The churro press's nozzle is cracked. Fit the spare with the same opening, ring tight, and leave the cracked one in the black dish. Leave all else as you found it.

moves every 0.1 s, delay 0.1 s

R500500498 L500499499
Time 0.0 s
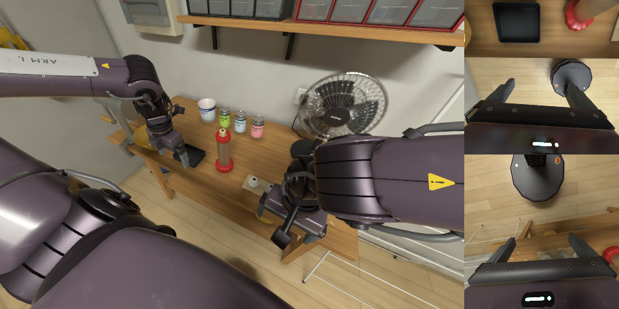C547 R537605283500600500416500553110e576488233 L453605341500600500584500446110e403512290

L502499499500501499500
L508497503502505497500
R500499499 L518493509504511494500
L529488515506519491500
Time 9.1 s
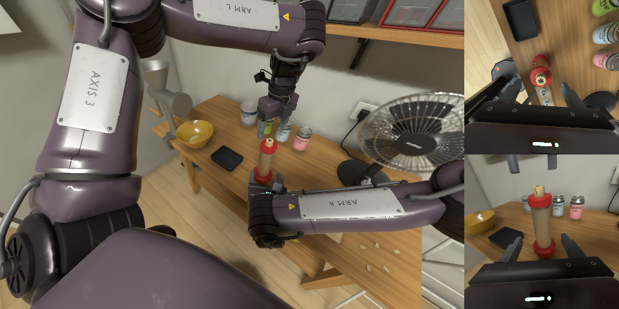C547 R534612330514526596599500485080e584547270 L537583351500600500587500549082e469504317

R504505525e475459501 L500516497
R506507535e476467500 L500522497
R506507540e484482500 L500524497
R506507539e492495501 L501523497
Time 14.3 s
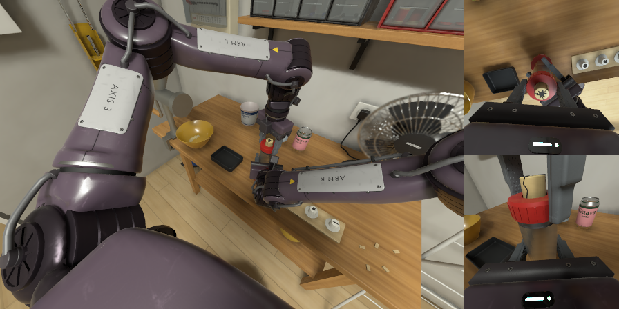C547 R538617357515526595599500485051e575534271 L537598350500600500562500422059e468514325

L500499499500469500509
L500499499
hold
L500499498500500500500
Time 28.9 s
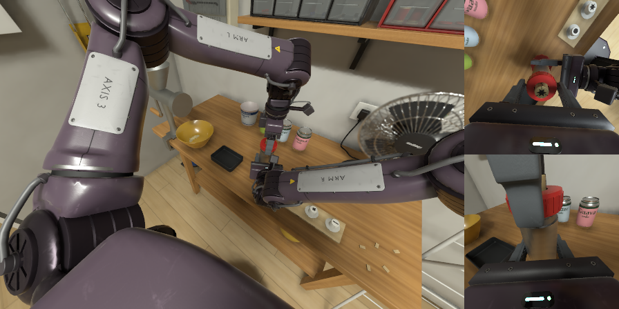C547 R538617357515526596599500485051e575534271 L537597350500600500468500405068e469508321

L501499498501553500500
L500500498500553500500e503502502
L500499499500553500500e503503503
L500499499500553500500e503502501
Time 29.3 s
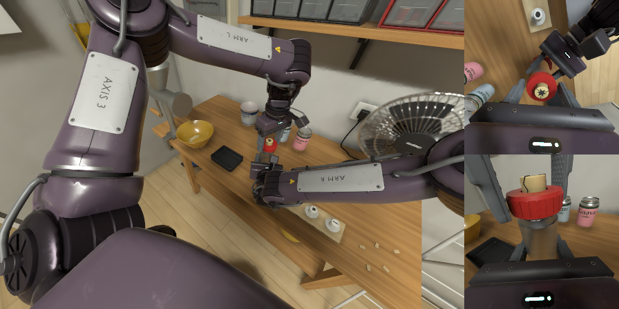C547 R538617357515526596599500485051e574534271 L537597350500600500409500459068e469508321

L500500498500554500500e503502501
L500499498500554500500e504501500
L500499499500553500500e504501500
L501499499500553500500e503503501
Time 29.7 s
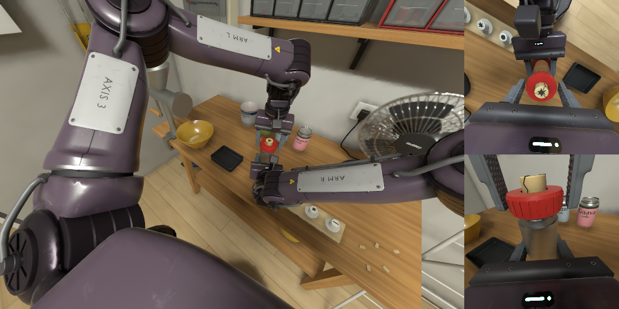C547 R538617357515526596599500485051e575534271 L537597350500600500408500539068e469508321

L501500499500553500500
L500500499500553500500e503502501
L500499498501553500500e502503502
L500499499500553500500e502502501
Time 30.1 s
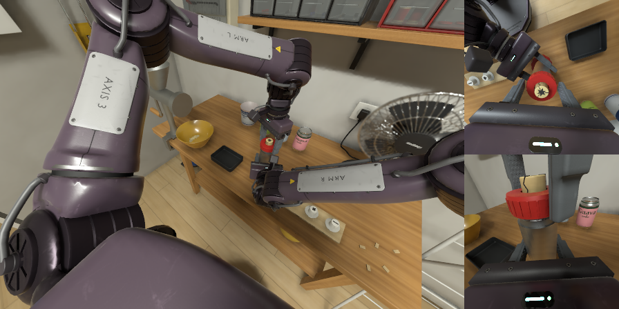C547 R538617357515526596599499485051e574534271 L537597350500600500466500594068e469508321

L500499499500550500500e503501501
L500500498500531500500
hold
L500499499500501500500
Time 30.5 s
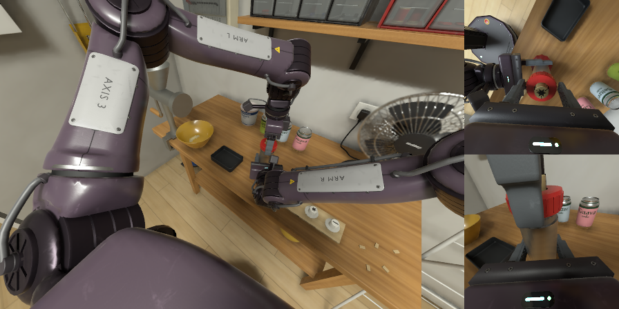C547 R538617357515526596599499485051e574534271 L537597350500600500523500597068e469508321

L501499499500500500479
hold
hold
hold
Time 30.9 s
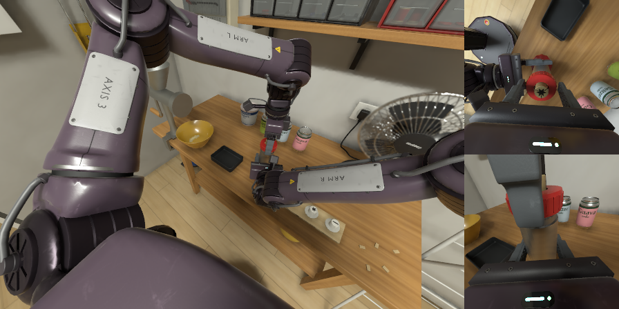C547 R538617357515526596599499485051e574534271 L537597350500600500523500597068e469508321

hold
hold
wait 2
L500499499500477500500
L500499499500454500500
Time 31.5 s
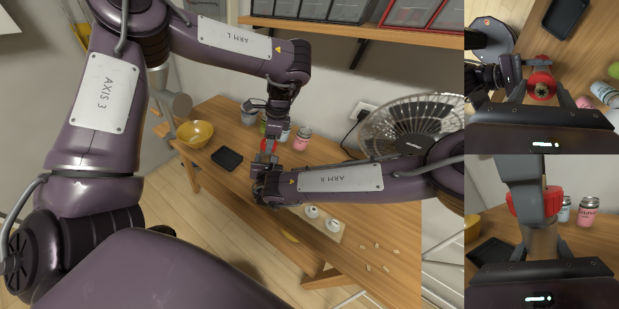C547 R538617357515526596599499485051e574534271 L537597350500600500518500598058e469508321

L500499499500447500500
L500499499500447500500
L500499498501447500500e502504502
L500499498501447500500
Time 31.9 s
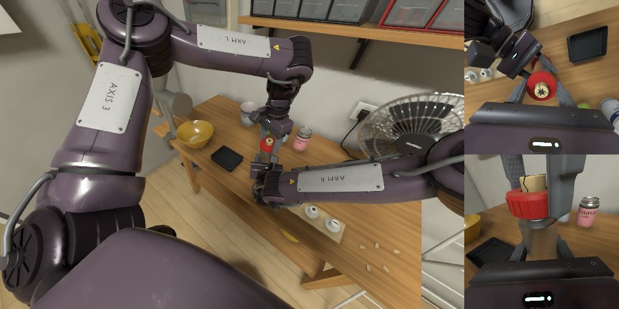C547 R538617357514526596599499485051e574534271 L537597350500600500441500581058e468513325

L500499499500447500500e504500499
L500499499500447500500e504498498
L500499498501447500500e504498499
L500499498500447500500e503501501
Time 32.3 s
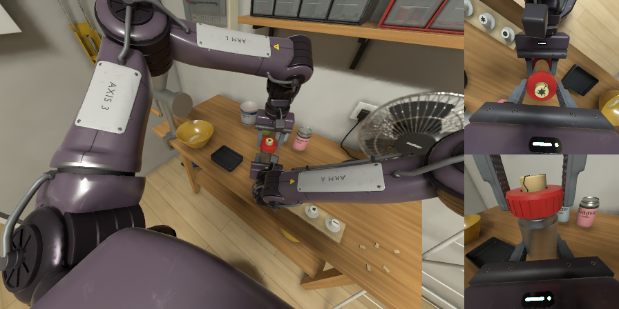C547 R538617357514526596599500485051e575534271 L537597350500600500401500512058e468513324

L500499498500446500500e504501500
L500499498500446500500e504502500
L500499498500447500500e504501500
L501499498500447500500e504502501
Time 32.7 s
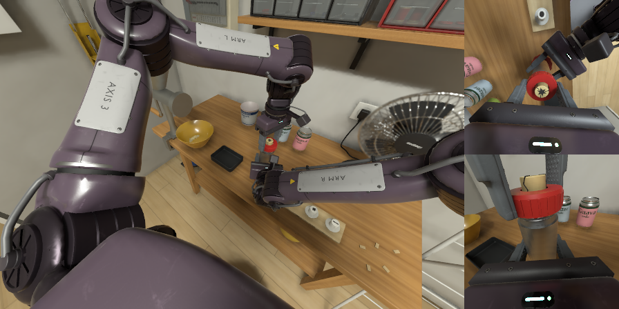C547 R538617357515526596599499485051e575533271 L537597350500600500424500435058e467512324

L501499498500447500500e504501500
L501499499500447500500e504499499
L501499499500447500500e503500500
L501499499500446500500e503501500
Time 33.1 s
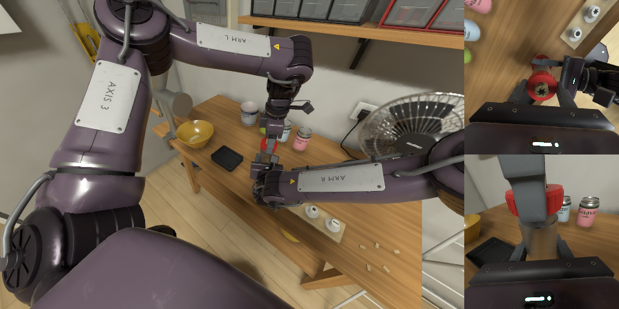C547 R539617357514526595599500485051e575534271 L537597350500600500495500400058e468512324

L500499499500446500500e503502501
L500498499500447500500e503501500
L500498499500447500500e503501501
L501498499501451500500
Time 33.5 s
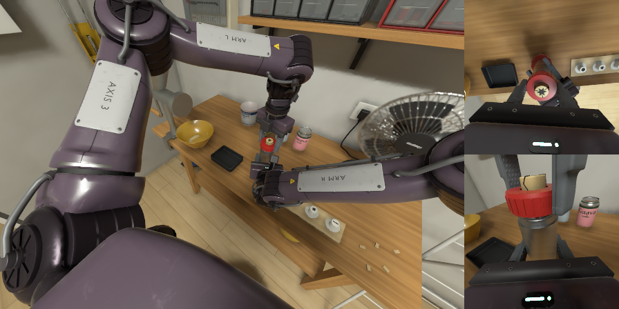C547 R538617357515526595599500485051e575534271 L537597350500600500570500429058e468512324

L500498499501469500500
L500497499
hold
hold
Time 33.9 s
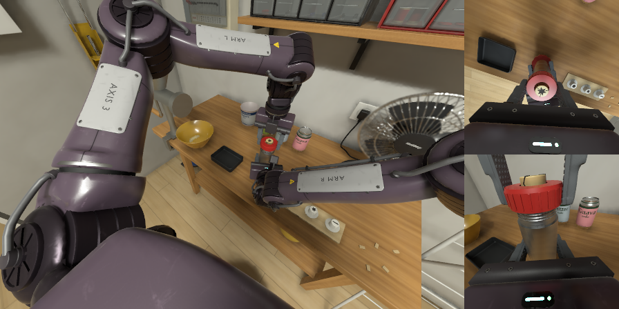C547 R538617357515526596599499485051e574534271 L537596350500600500591500459058e467514325

hold
L501492499
L501484500e505488491
L500476500e506482486
L498472504e506485488
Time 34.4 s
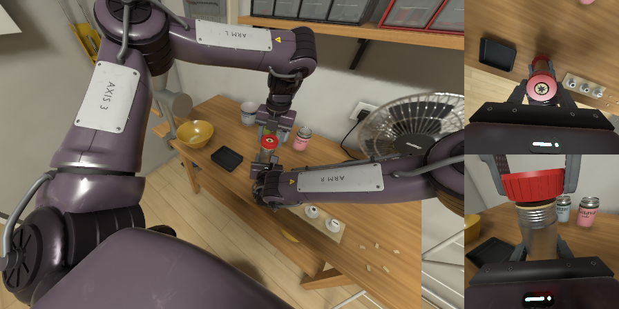C547 R538617357515526596599499485051e575534271 L537593350500600500591500459058e468511323

L493481518500504500500e506493494
L487494533500509500500e508500499
L484501543500511500500e511505502
L482504548500512500500e516508503
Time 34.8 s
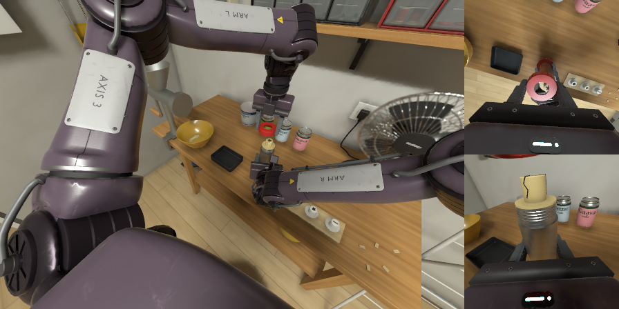C547 R538617357515526596599499485051e574534271 L534585359500600500588500453058e469507320

L481507549500512500500
L482511547501512500500
L484521542501512500500
L487532535501510500500
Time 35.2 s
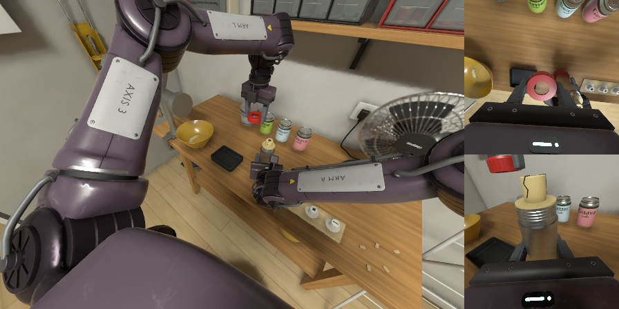C547 R538617357515526595599499485051e575534271 L526588381500600499578499438058e476511322

L491543522501506500500e509537518
L495550510e501536517
L498554502e498536515
L500554498e499537513
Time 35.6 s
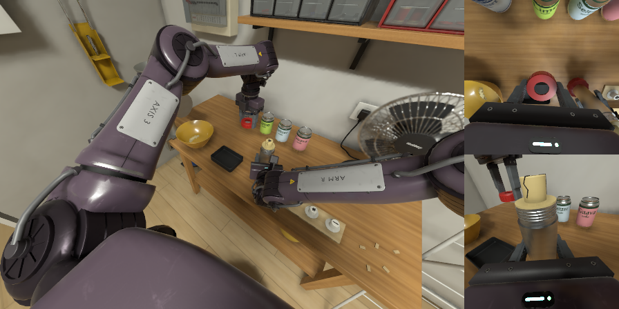C547 R538617356515526595599499485051e575534270 L522606392500600500571500430058e479525328

L500553497e502537510
L500551498e504538507
L500543498e506534504
L499533498e507528501
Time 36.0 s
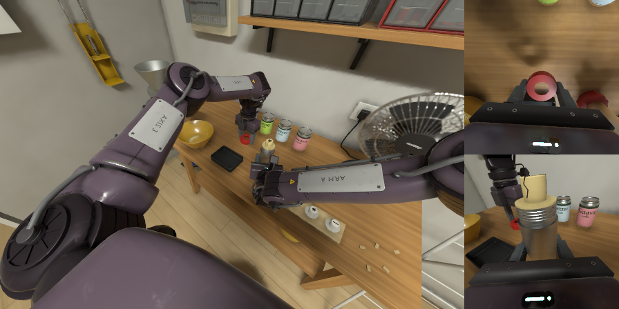C547 R538617356515526595599499485051e575534270 L522631392500600500572500430058e478541333

L500521498e507520501
R501500499500500501527 L500513498500500500520
L500505497
L500501497
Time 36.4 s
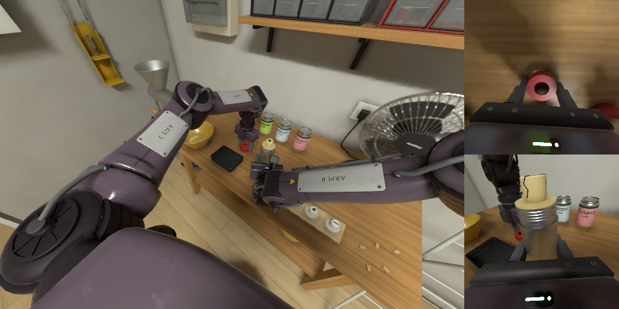C547 R538617356515526595599500485051e575534270 L522642392500600500572500430058e479549334

hold
hold
R500498498501500500500
hold
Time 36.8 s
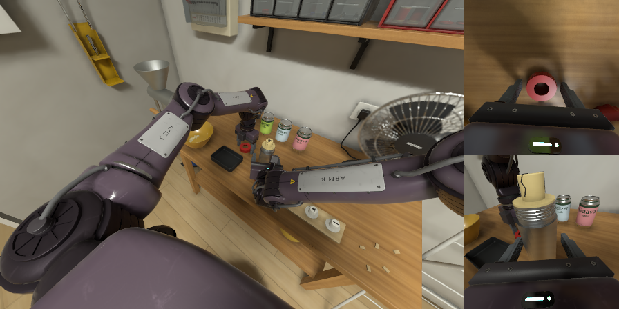C547 R539618356514526595599500485078e575534270 L522642392500600500572500430078e479549333

hold
R500499499
hold
hold
hold
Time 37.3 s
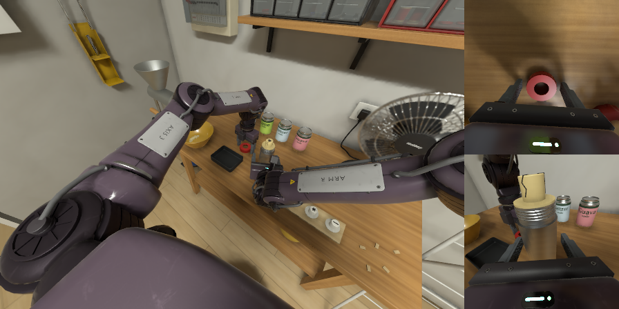C547 R538617356514526596599500485078e575534270 L522642392500600500572500430078e479549334

hold
L499499497
L499499496
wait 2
L499499498
hold
R500499496 L499495497
